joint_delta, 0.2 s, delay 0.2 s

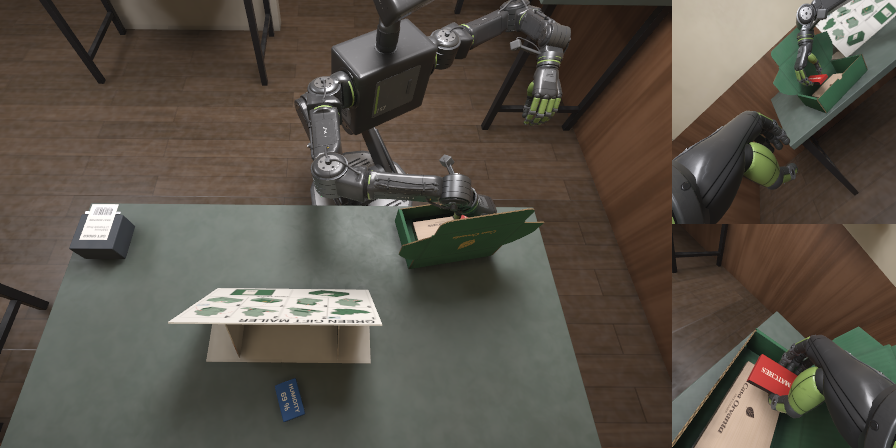R joints 99 30 -86 78 110 -65 -22, 550 -53 888, -1 1 -100, 36 93 0, 40, tips 15 15 124, 21 70 125, 4 71 125, -13 72 122, -27 68 110. L joints 87 95 -61 125 113 -54 -8, 385 285 954, 25 -22 -94, -72 61 -34, 31, tips 15 -24 124, 21 -70 125, 4 -70 125, -13 -70 121, -27 -72 109. Torso joints 226. Base. Camera 769 -614 1763, -39 24 -89, 51 86 1

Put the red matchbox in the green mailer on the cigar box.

R473508481518486538495485t500511498i500495499m500496499r500499500l500500500 L499501499501499502499499t500501500i500500500m500499499l500500500 T501
